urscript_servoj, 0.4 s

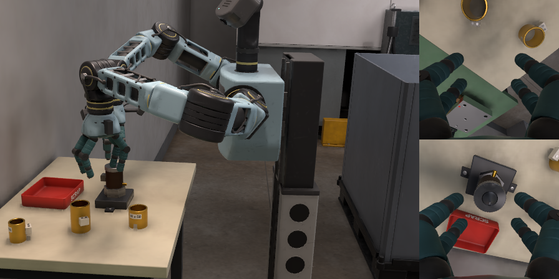R joints 121 -3 -111 80 -55 76 149, 420 87 1007, 0 0 -100, -25 97 0, 59, tips 19 -37 131, 19 37 131, -19 37 131, -19 -37 131. L joints 127 72 -113 115 105 -97 79, 410 308 1034, 0 0 -100, -80 -60 0, 59, tips 19 38 131, 19 -38 131, -19 -38 131, -19 38 131. Torso joints 665. Base. Camera 178 1471 1450, -2 -96 -28, -100 1 3
servoj([2.1121, -0.0569, -1.9349, 1.3983, -0.9526, 1.3264, 2.5936]) # right
rq_move(121) # right
set_thumb([0.019, -0.037, 0.131]) # right
set_index([0.019, 0.037, 0.131]) # right
set_middle([-0.019, 0.037, 0.131]) # right
set_ring([-0.019, -0.037, 0.131]) # right
servoj([2.2178, 1.2494, -1.9636, 2.0089, 1.8384, -1.6903, 1.3818]) # left
rq_move(120) # left
set_thumb([0.019, 0.038, 0.131]) # left
set_index([0.019, -0.038, 0.131]) # left
set_middle([-0.019, -0.038, 0.131]) # left
set_ring([-0.019, 0.038, 0.131]) # left
set_torso([0.665])
set_base([0.000, 0.000, 0.0000])

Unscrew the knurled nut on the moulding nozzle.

servoj([2.0545, -0.0698, -1.9900, 1.4388, -1.0012, 1.2356, 2.6239]) # right
set_thumb([0.019, -0.038, 0.131]) # right
set_index([0.019, 0.038, 0.131]) # right
set_middle([-0.019, 0.038, 0.131]) # right
set_ring([-0.019, -0.038, 0.131]) # right
rq_move(119) # left
